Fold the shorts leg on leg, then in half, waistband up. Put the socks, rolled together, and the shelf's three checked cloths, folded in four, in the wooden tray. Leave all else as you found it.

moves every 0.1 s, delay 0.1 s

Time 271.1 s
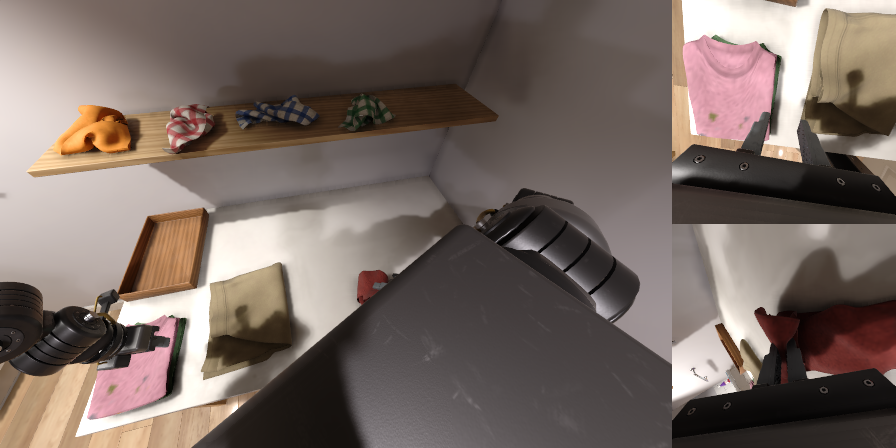C552 R535675321434565539556576468010e613596332 L395650277498599513599500515039e359556228 E462552

R501501496
hold
R500500499
hold
hold
hold
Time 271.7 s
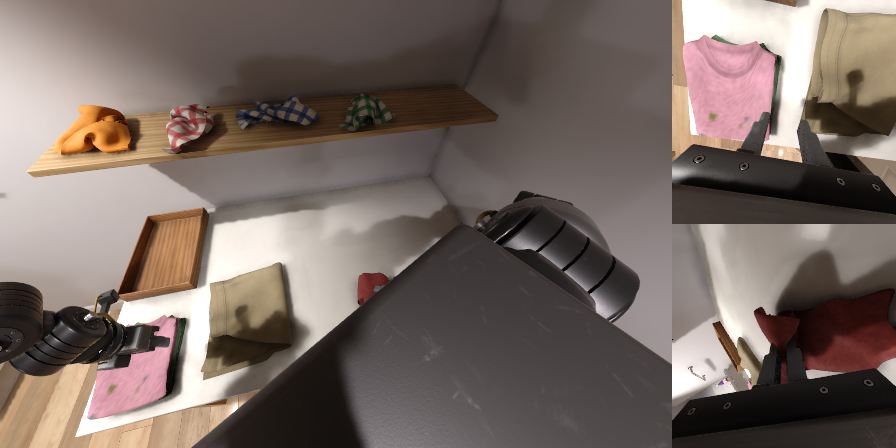C552 R535676320434565539556576468010e613596331 L395650277498599513599500515039e359556228 E462552

hold
R501501500500499501512
R502502500
hold
R502500500500500500505
R505497498
R509494496499499499508
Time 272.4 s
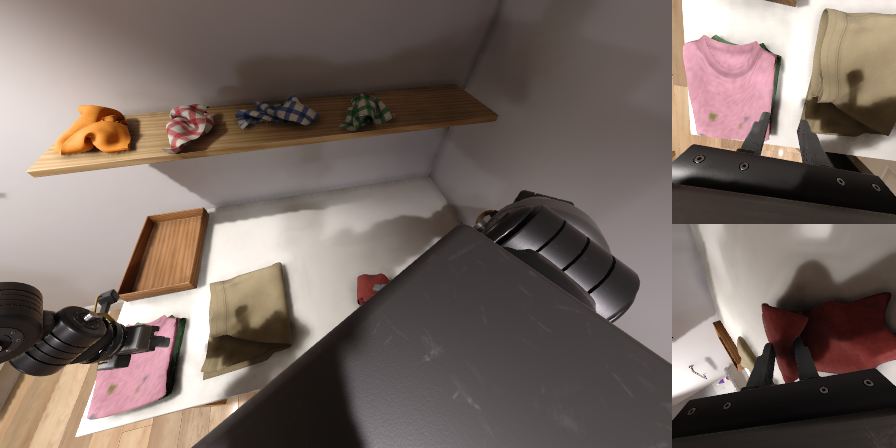C552 R536676320433564538556577468027e614596331 L395650277498599513599500515039e359556228 E462552

R512491496498497497500
R512488498498496496503
R509487504496495493500
R505486508494493489503
R502487511494493487500
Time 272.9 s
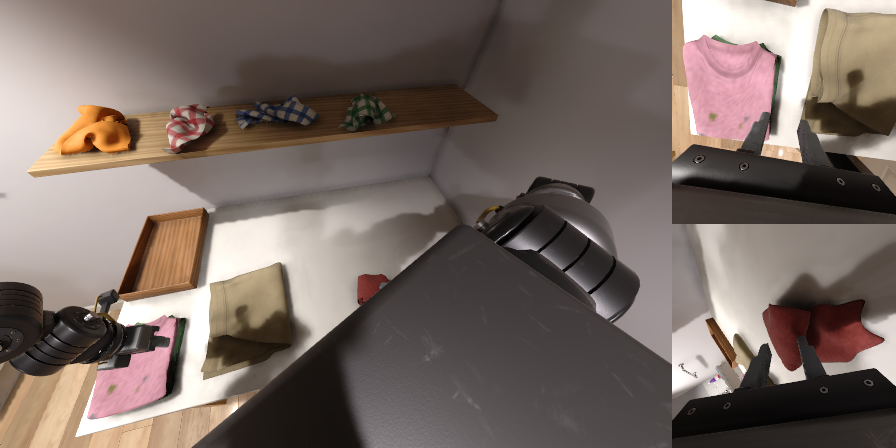C552 R542670320437572530564570468041e619580335 L395650277498599513599500515039e358556228 E462552

R500489512494493487504
R497490512494494487500
R495492512494495486504
R492493512495496486500
R491494512495496486504
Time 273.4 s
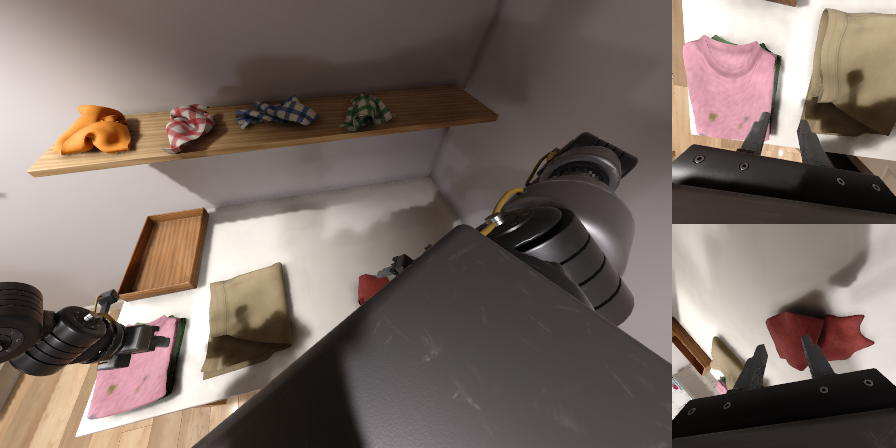C552 R541665325453586517581550470049e620567339 L395650277498599513599500515039e359556228 E462552

R489495510495495486500
R489497508495496485504
R490499504495497484500e450515538
R491500502495497484504
R492501499496497484500
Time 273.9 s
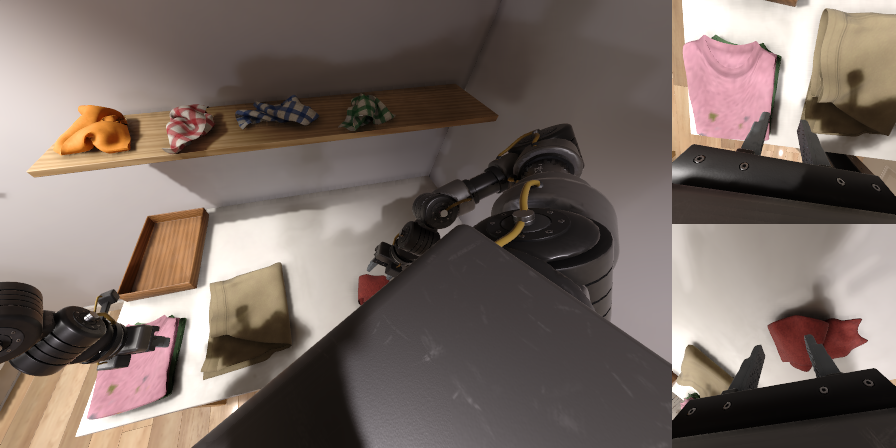C552 R536663330478597505594522473061e600571355 L395650277498599513599500515039e358556228 E462552

R493501497496498483503
R493501496496498483500e427504527
R492501496497498483504e428497524
R492501496497498483500e429493518
R491500495496498484504e434491511
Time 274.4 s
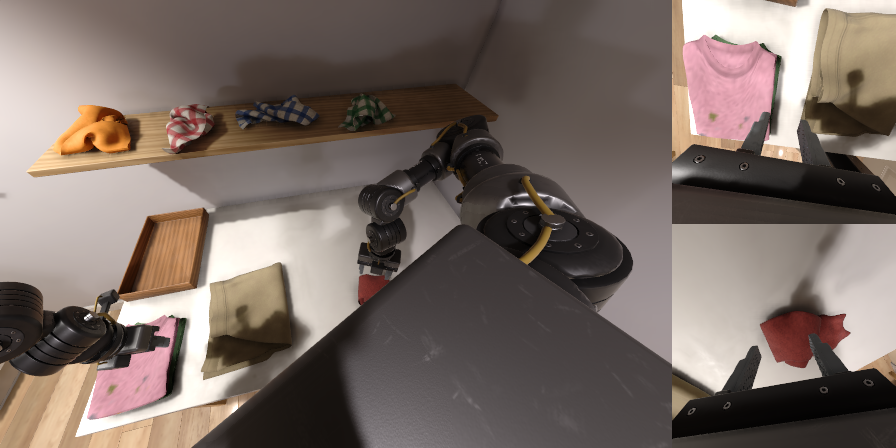C552 R532663329504600499597496476068e572573366 L395650277498599513599500515039e359556228 E462552

R491500495496499484500e436490506
R491500494496499484503e438491501
R491501494496498484500e440492497
R491501494496498484504e443494493
R491501493497498484500e446496490
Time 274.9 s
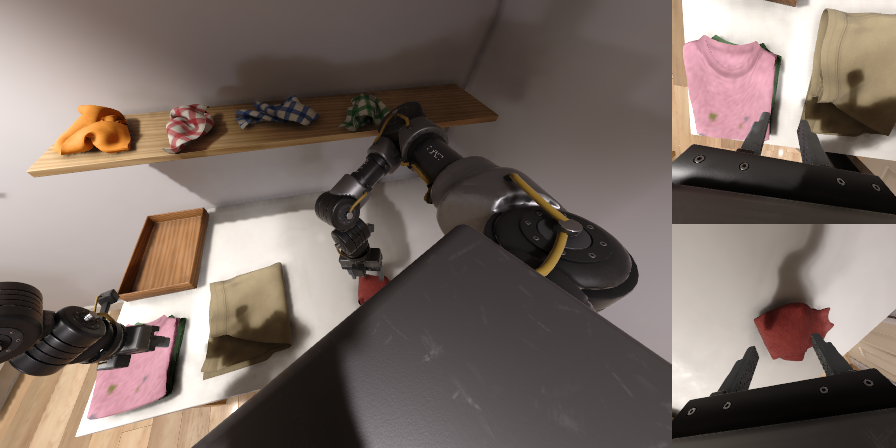C552 R527663326536593492591463480079e533567368 L395650277498599513599500515039e359556228 E462552

R490500492497498485500e449497487
R491500494497499488500e459499487
R494501496498499492500
R498501497499499496500
hold
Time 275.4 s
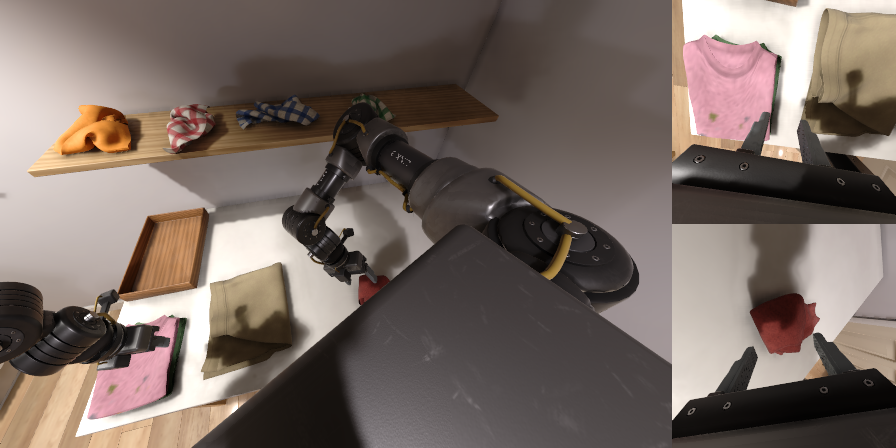C552 R523664323555583489581444485079e516567363 L395650277498599513599500515039e359556228 E462552

hold
hold
R502502498500501499503
R505504496499501499508
R508506495499501499500
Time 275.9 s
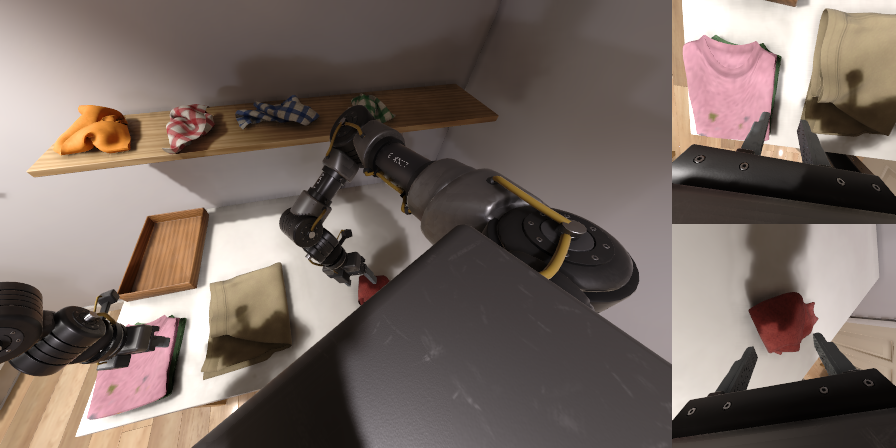C552 R523664322556582489580443484080e515568363 L395650277498599513599500515039e359556228 E462552

R510508494500501498505
R509509494500502498500
R508510495500502498504
R506510497500501498500
R505511498499501498500
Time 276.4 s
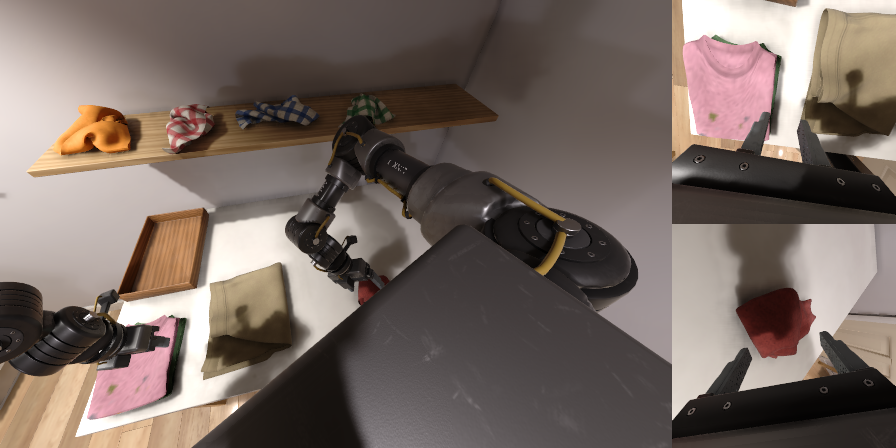C552 R528669319559580487578440483096e516574362 L395650277498599513599500515039e359556228 E462552

R504512500
R503512500
R502510500
R501507500500500500494
R500505500
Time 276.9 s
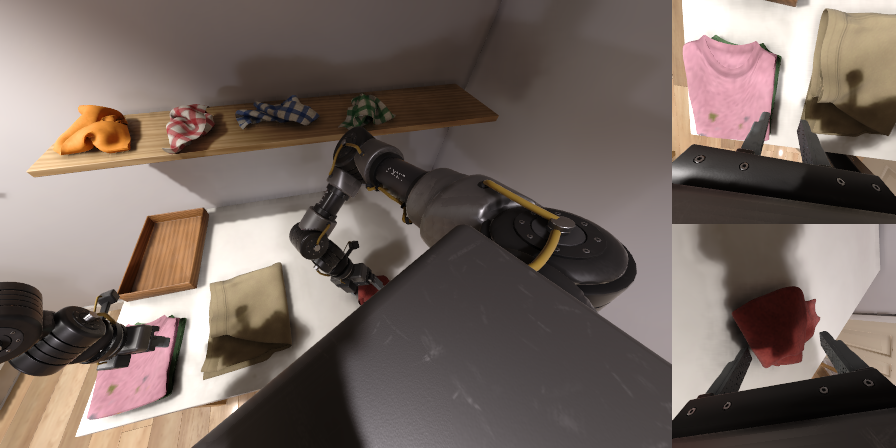C552 R530675319560579486577438483096e517578361 L395650277498599513599500515039e359556228 E462552

R500503500500500500494
R501502500501500500494
R502503500
R502503499500500500494
R501502499
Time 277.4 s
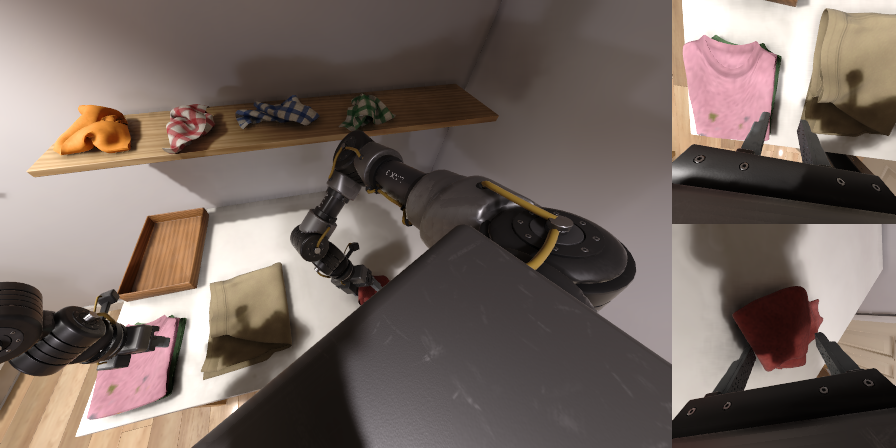C552 R530677319560579486577438482078e517580360 L395650277498599513599500515039e359556228 E462552

R501502500500500500494
R501503500
R501503500500500500494
R501502500
R501502499500500500494
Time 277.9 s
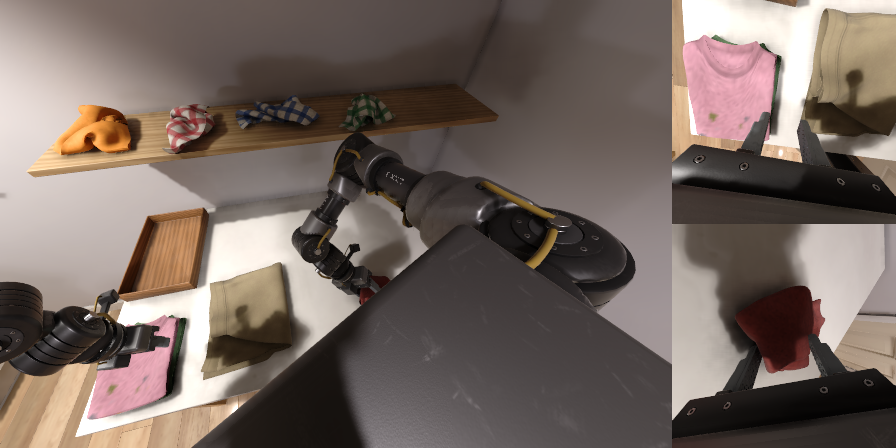C552 R531678319560579486577438482066e517581360 L395650277498599513599500515039e359556228 E462552

R502503499
R502503500500500500494
R501502500
R501502500500500500494
R501503499
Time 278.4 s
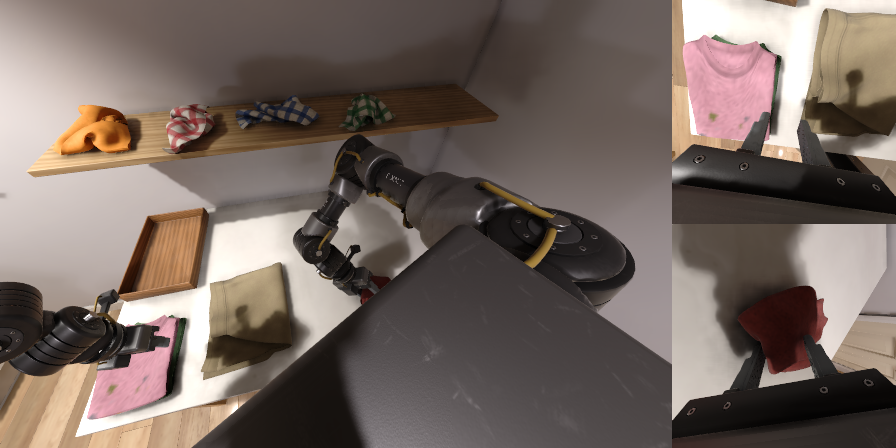C552 R531679319560579486577438482048e518582360 L395650277498599513599500515039e359556228 E462552

R501503499500500500494
R501503500
R501503500500500500494
R501503500
R501502500500500500494
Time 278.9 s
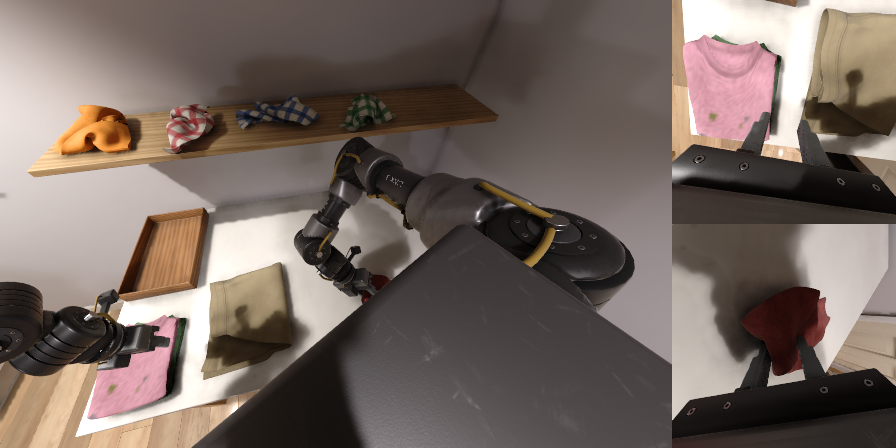C552 R532681319560579486577438482036e518583360 L395650277498599513599500515039e359556228 E462552

R501503500
R501502500500500500494
R501501500
R501500500500500501494
hold
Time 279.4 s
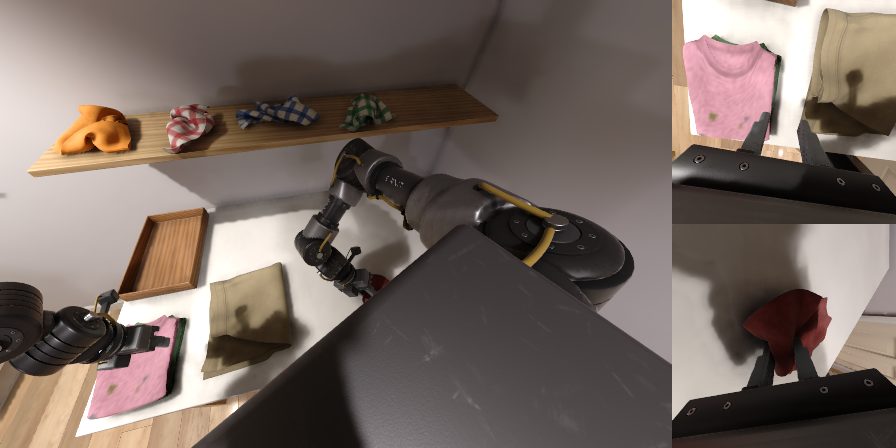C552 R532682319560578486576438482025e518583359 L395650277498599513599500515039e359556228 E462552

R500501500500500500494
hold
R500501500500500500494
hold
hold
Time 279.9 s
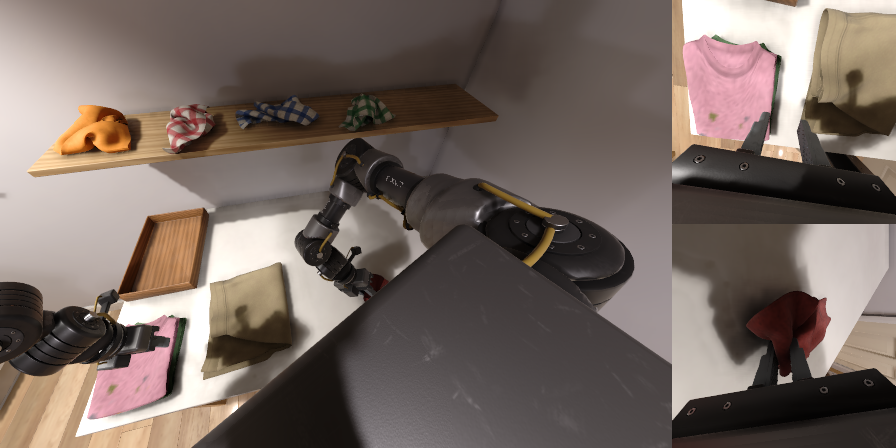C552 R532681319560578486576438482016e518583360 L395650277498599513599500515039e359556228 E462552

hold
R499501500500500501494
R495501501
R491500503
R486499504
R483499505
R481498506
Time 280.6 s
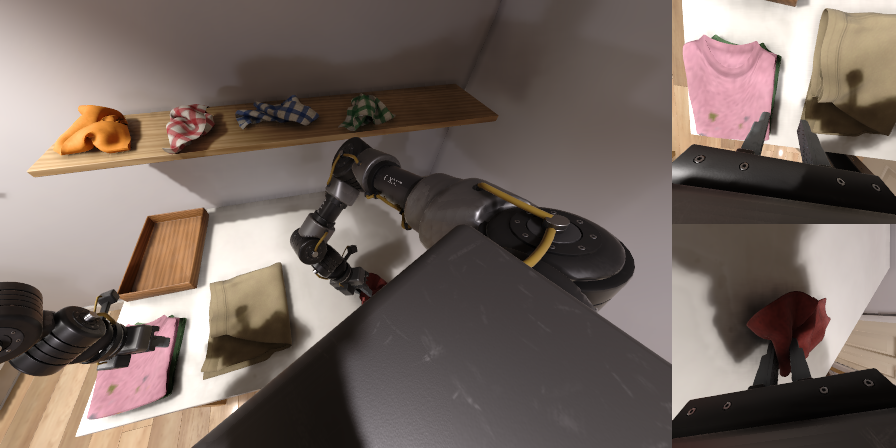C552 R528681320560579486577438482016e516582359 L395650277498599513599500515039e359556228 E462552

R481498506
R481498506500500501504e486493496
R481499506
R480498506501500501500
R479498506501500502500
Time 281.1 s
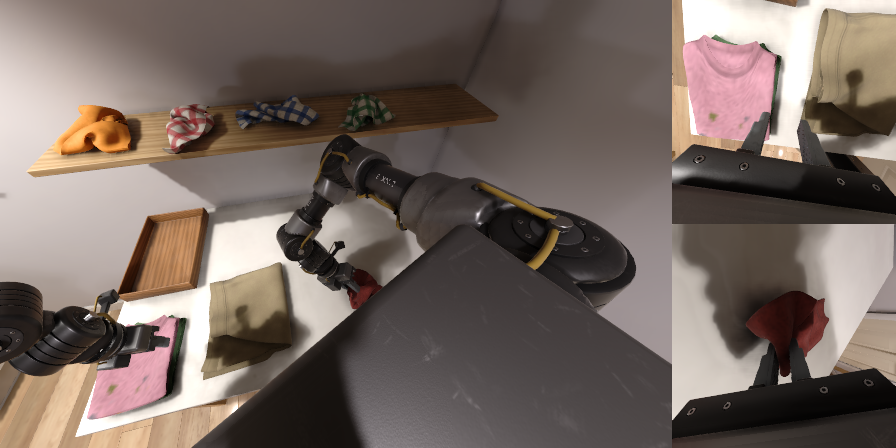C552 R517680323559579486577439482015e508579356 L395650277498599513599500515039e359556228 E462552

R477499507
R476500507500500502500
R476500506501500503500
R477499506501501503500
R479499506
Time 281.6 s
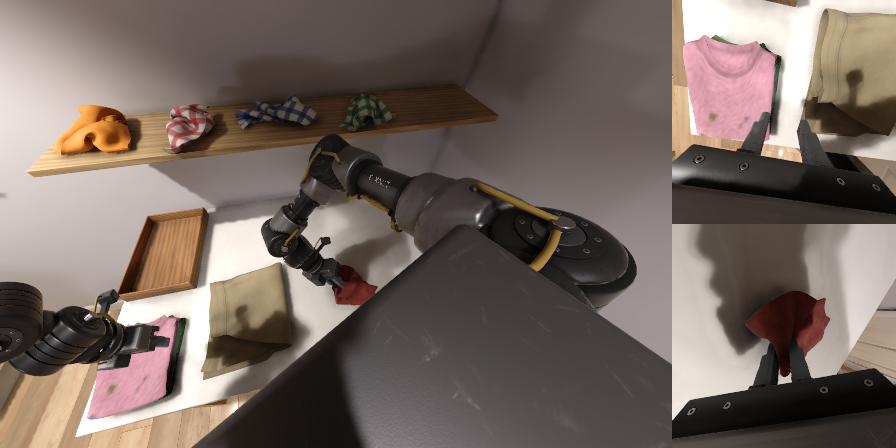C552 R504679327556582486580442481015e502577354 L395650277498599513599500515039e359556228 E462552

R482499506501500502500
R487499504501500503500
R491498503501501504500
R494497502501501507500
R496496501502501511500
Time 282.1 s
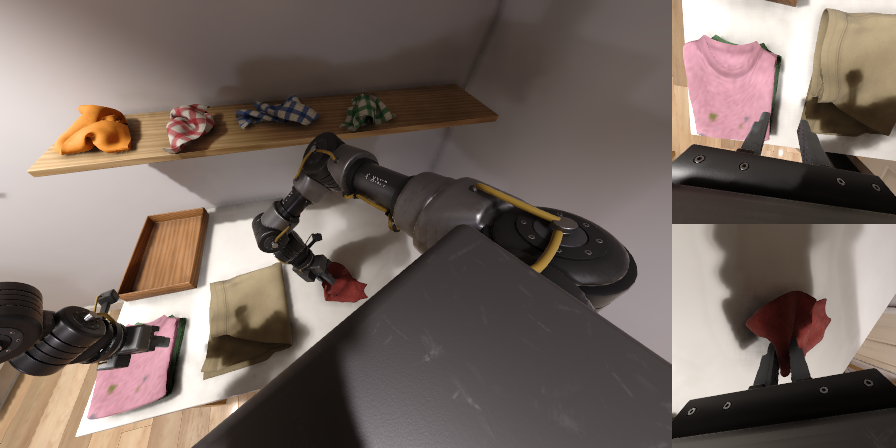C552 R498678329552585487582447479015e501576353 L395650277498599513599500515039e359556228 E462552

R498494500503501513500
R498492500504501514500
R498491500504501514500
R498492500503501514500
R499493500503501514500
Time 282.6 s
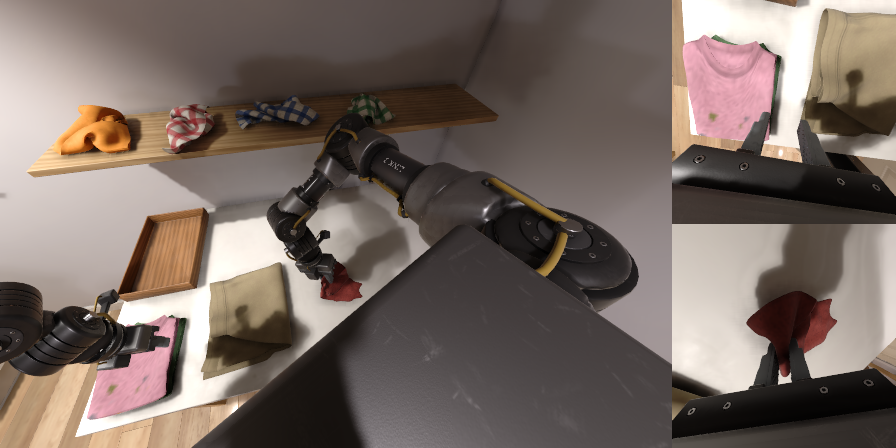C552 R496675329529595493592470476015e512570361 L395650277498599513599500515039e359556228 E462552

R501494500503501514500e526492511
R503494499504501514504
R505495498504501514500
R506496498503501514500
R507496498503500514500
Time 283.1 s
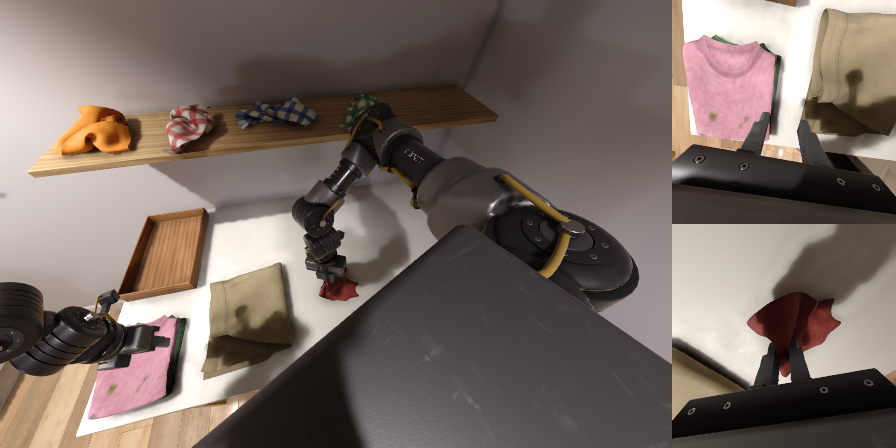C552 R498672329504600499596496473014e527568367 L395650277498599513599500515039e359556228 E462552

R507498498504500514500
R507499498504501514500
R507500498504501515500
R507500497504500515500
R508500497504500515500
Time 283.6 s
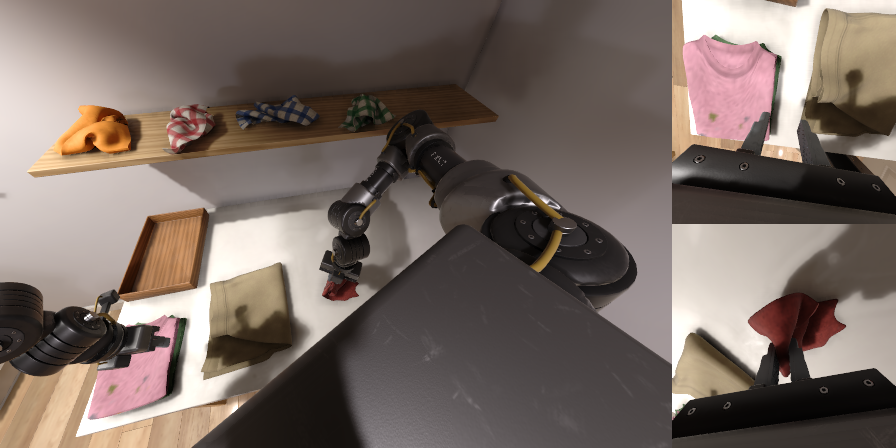C552 R501671328478597506594523473014e548572369 L395650277498599513599500515039e359556228 E462552

R508501497504500515500
R507501498504500515500
R507500499504500515500
R508500499504500515500
R507500500505500515500
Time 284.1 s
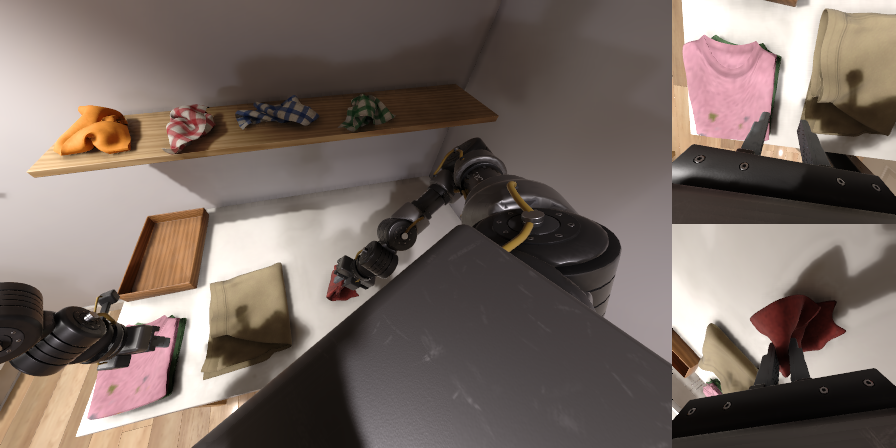C552 R506672326452587513583550476014e588585356 L395650277498599513599500515039e358556228 E462552

R506502500505500515500
R506503500505500515500
R506504500505500516500
R506505500505500515500
R505504499504500512500
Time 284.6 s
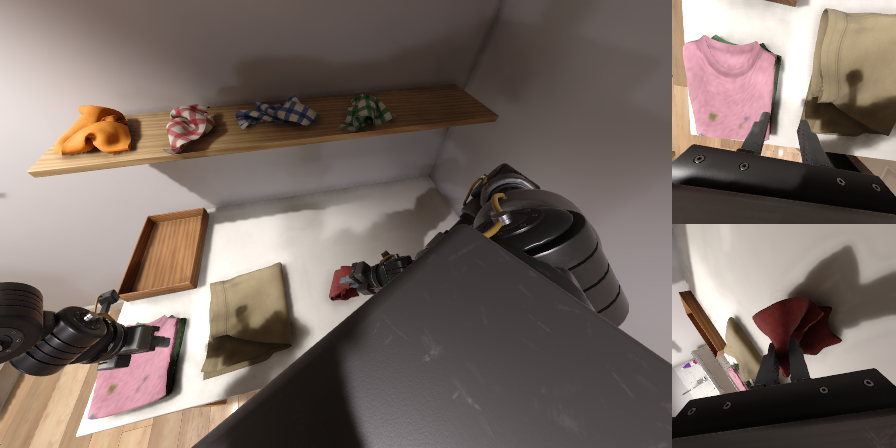C552 R510674325432570519568571481014e602592345 L395650277498599513599500515039e359556228 E462552

R503503499503500509504
hold
hold
R500500500500500501500
hold
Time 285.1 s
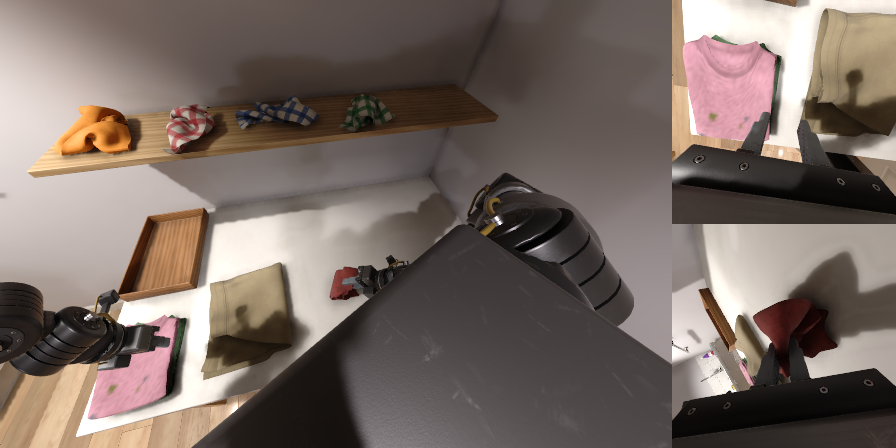C552 R511675325426564521562576482014e603595343 L395650277498599513599500515039e359556228 E462552

R500500500
hold
hold
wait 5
R502501499e498501501
R504503498
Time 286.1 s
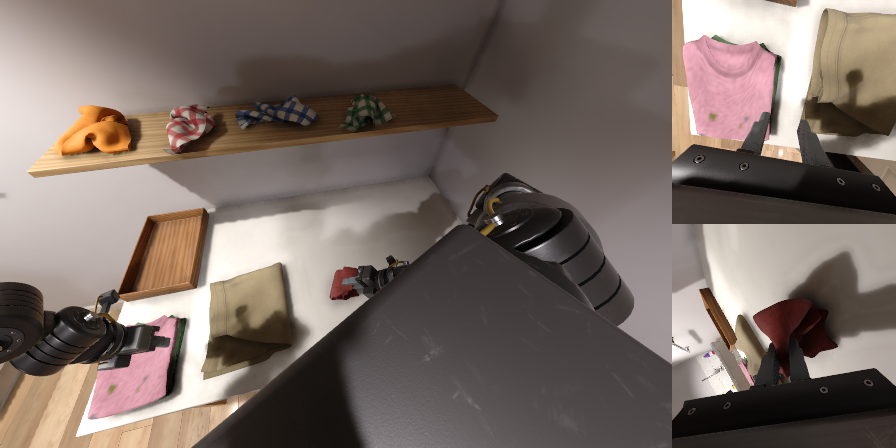C552 R511675325426564521562577482014e603595342 L395650277498599513599500515039e359556228 E462552

R505504498
R505504498500500500510
R504503499
hold
R501500500
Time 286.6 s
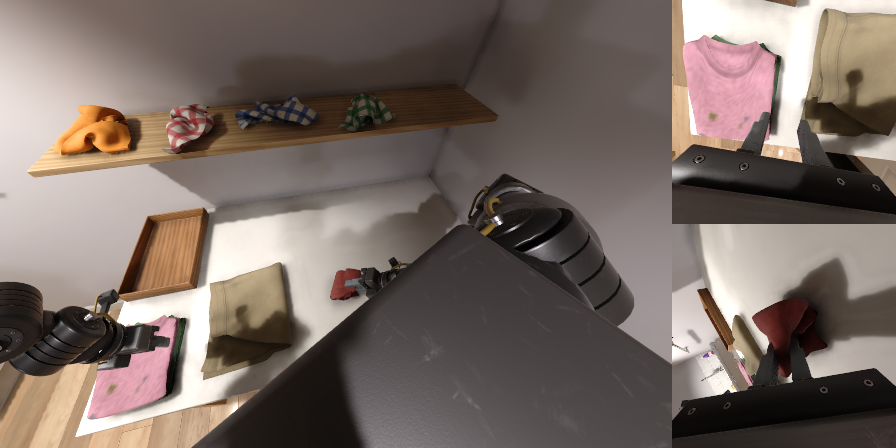C552 R513676324426564521562577482024e603595342 L395650277498599513599500515039e359556228 E462552

R501500500500500500504
R505497498500500499500
R509494496500500498506
R513490495
R515487495499500498503
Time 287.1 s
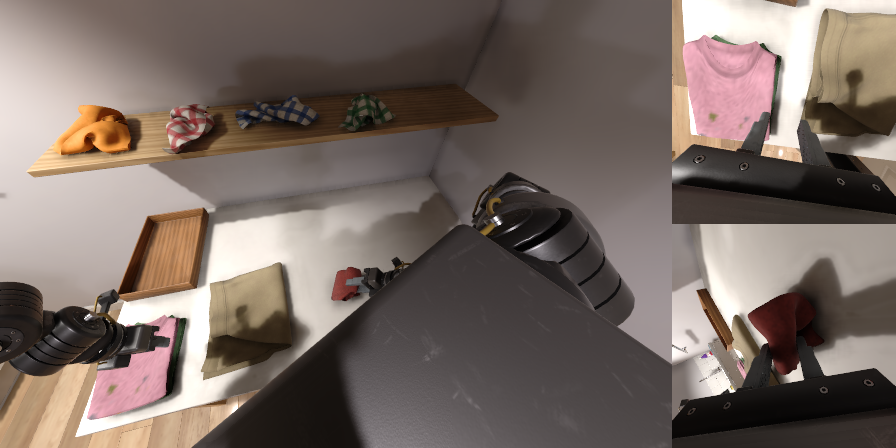C552 R517674323427565521563576482034e606592341 L395650277498599513599500515039e359556228 E462552

R514485498498499494500
R512485502498498491500
R510485507497497489500
R509485510496496487503
R507485511496496486500
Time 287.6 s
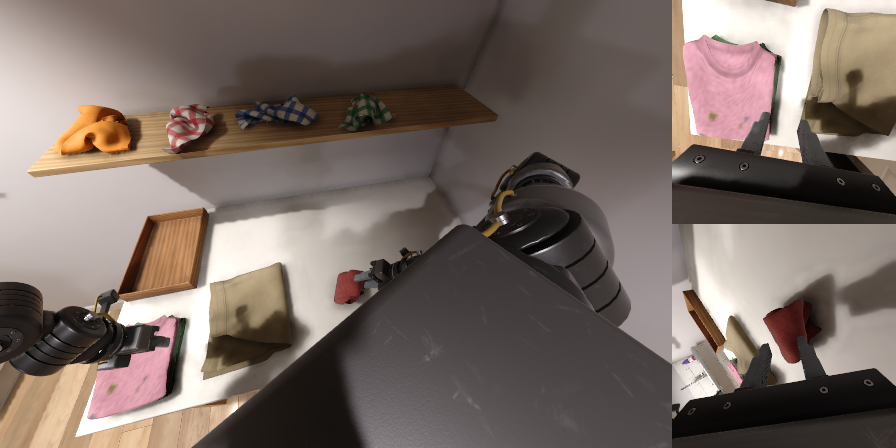C552 R523667324437576516574565482040e611581343 L395650277498599513599500515039e359556228 E462552

R504486512496495485500
R501488512497494486500
R500490514499494487500
R497491514499493488500
R496492515499492487500
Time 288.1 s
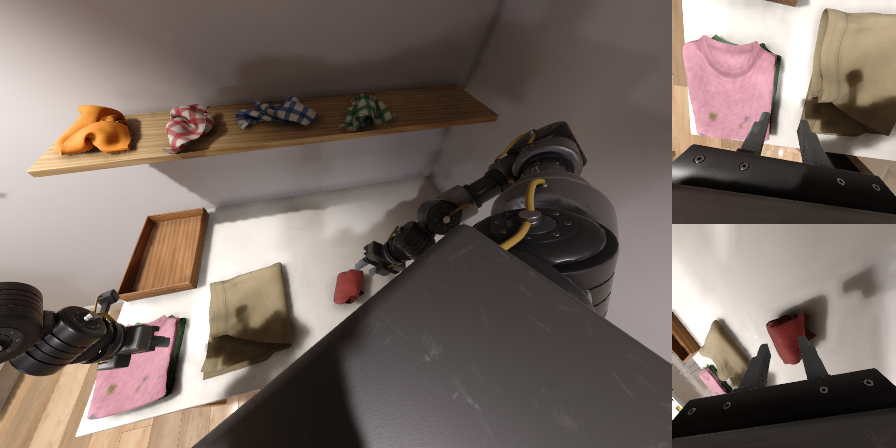C552 R524660332458590507590543488040e607568351 L395650277498599513599500515039e359556228 E462552

R494493517499493487500
R492493518499493487500e456490526
R490494519499493486500e452488527
R488495519499493487500e453489523
R489497515499495490500
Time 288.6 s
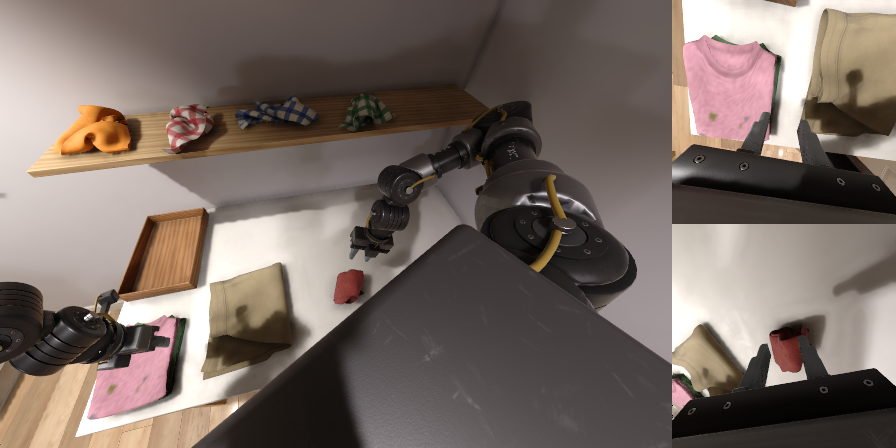C552 R520656341479598501598521500040e586563364 L395650277498599513599500515039e359556228 E462552

R491498511499496492500
R495498505
hold
hold
hold
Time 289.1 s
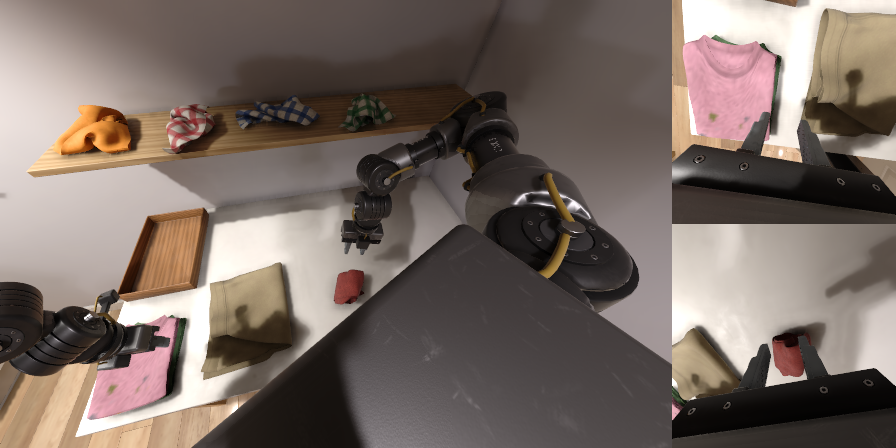C552 R517655344486599499599514503040e578561367 L395650277498599513599500515039e359556228 E462552

hold
R499500500
L500500501 B500500498
R499500500 L501500501 B500500496
R498500500500499500500 L502500502500501500500 B500500495
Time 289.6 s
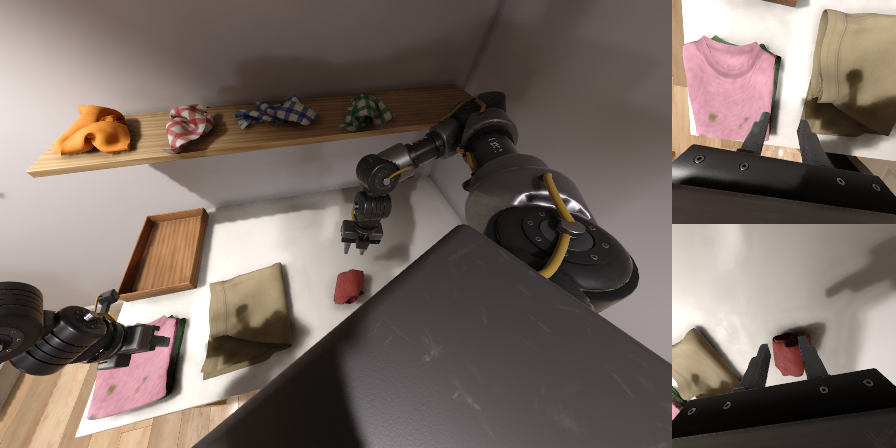C552 R517655344486599499599514503040e578561367 L395650278498599513599500515039e359556228 E462552

R497500500 L502500503 B500500493
R496500501 L501500503 B500500492
R495500501500499500500 L501500503500501500500 B500500490
R494500500500498500500 L502500502 B500500490
R493500500500498500500 L502499502 B500500488
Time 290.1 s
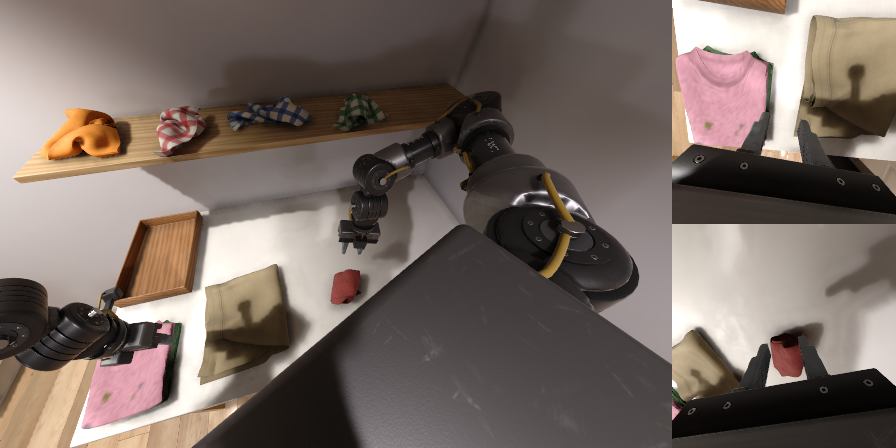C552 R515655344486599499599514506040e575561367 L396650279498599513599500513039e359556230 E462552

R491500500500498500500 L501499502 B500500487
R490500500500498500500 L501500503500501500500 B500500485
R489499500500497500500 L501500503 B500500484
R489499500500497500500 L501500502 B500500484
R488500500500497500500 L501500501 B500500483
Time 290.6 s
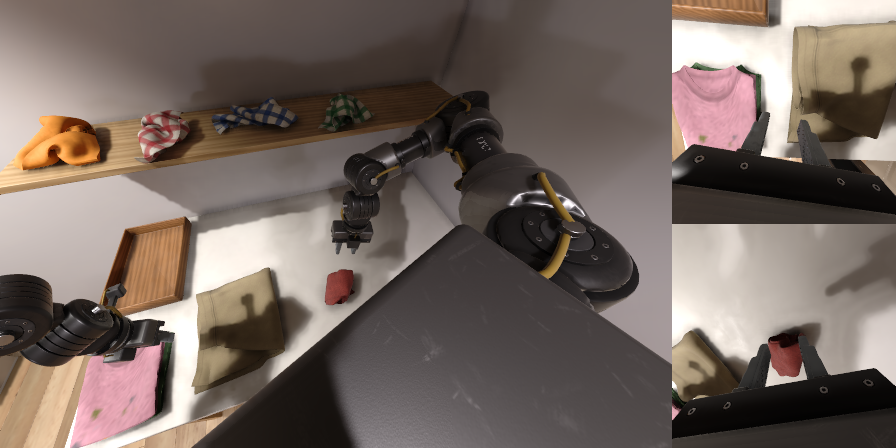C552 R510655345486599498599514510040e570562369 L397650280498599513599500512039e360556230 E462552

R486500499500497500500 L501500501 B500500481
R486500499500497500500 L501500502500501500500 B500500480
R485500499501496500500 L501500502 B500500479
R484500499500496500500 L501500502 B500500479
R483500499500496500500 B500500478
